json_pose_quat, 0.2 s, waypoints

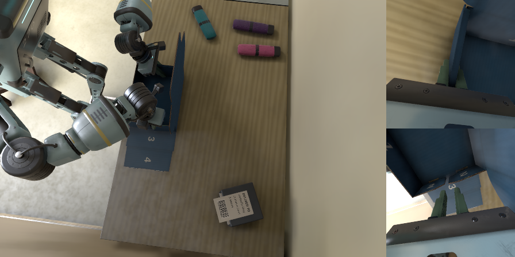R 547 -230 100, -2 -1 -100, 100 -6 -2, 18. L 524 18 23, 48 4 -88, 9 -100 0, 9. Base. Camera 757 -500 986, -7 31 -95, 98 21 0
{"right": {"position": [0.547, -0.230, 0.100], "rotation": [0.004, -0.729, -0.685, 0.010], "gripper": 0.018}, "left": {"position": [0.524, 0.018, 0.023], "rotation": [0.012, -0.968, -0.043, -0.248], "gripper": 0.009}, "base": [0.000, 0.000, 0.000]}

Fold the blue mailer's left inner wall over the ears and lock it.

{"right": {"position": [0.553, -0.249, 0.102], "rotation": [0.005, -0.783, -0.622, 0.010], "gripper": 0.000}, "left": {"position": [0.527, 0.021, 0.019], "rotation": [0.015, -0.965, -0.040, -0.260], "gripper": 0.007}}
